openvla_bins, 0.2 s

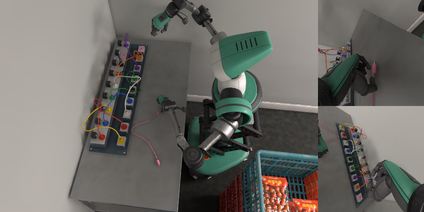R -1 -415 1455, -11 31 94, -86 45 -25, 11, tips 17 28 106, 17 66 108, 7 44 74, -10 40 66, -21 39 59. L 19 4 1642, -33 45 83, -9 86 -51, 14, tips 17 -27 106, 17 -68 107, 6 -44 71, -10 -41 63, -22 -40 56. Base. Camera 1412, -2 -52 -86

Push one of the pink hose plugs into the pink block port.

128 128 128 128 128 128 30 128 128 128 128 128 128 128 128 128 128 128 128 128 128 128 128 127 126 128 128 128 38 128 128 128 128 128 128 128 128 128 128 128 129 128 128 129 128 128 128
